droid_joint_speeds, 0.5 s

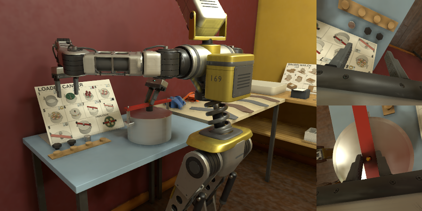R joints 82 30 -88 118 -96 61 -3, 349 35 189, 1 50 -87, 100 0 1, 30. L joints 91 55 -79 75 87 -100 -152, 511 378 255, 0 0 -100, -15 99 0, 74. Torso joints 432. Base. Camera -543 821 469, 70 -67 -24, -69 -73 0

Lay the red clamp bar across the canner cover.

[-0.01, -0.01, -0.01, -0.01, -0.01, -0.01, 0.00, 0.56, 0.00, 0.00, 0.00, -0.01, 0.00, 0.00, 0.00, 0.33, 0.000, 0.000, 0.000, 0.000]
